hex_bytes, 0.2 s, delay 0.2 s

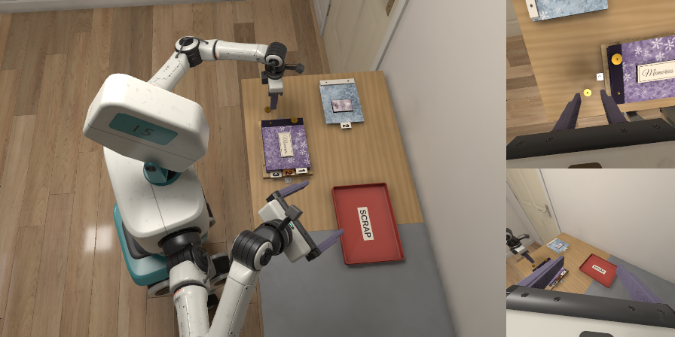R 169 920 323, 63 58 52, 56 13 -82, 128. L 89 1304 894, 1 100 0, 9 0 -100, 48. Base. Camera 2193, 1 91 42, 100 -1 0

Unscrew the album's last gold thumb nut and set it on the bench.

8008008008008008000009959318057F97F99879F8800800800
